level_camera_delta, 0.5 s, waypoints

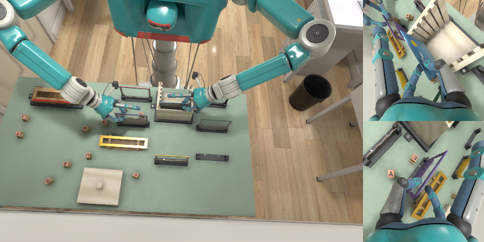R -166 850 375, 60 80 -2, -4 0 -100, 12, tips 0 -13 123, 96 0 109, 0 13 123, -96 0 109. L 78 824 416, -68 73 2, 5 2 100, 0, tips 0 5 122, 85 0 117, 0 -5 122, -85 0 117. Base. Camera 957, 8 92 38, 100 -8 0

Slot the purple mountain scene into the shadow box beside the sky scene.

R499501501500500500494t500505500i500500500m500495500r500500500 L501508500500500500500t500489493i501500500m500515491r499500500 B500500500
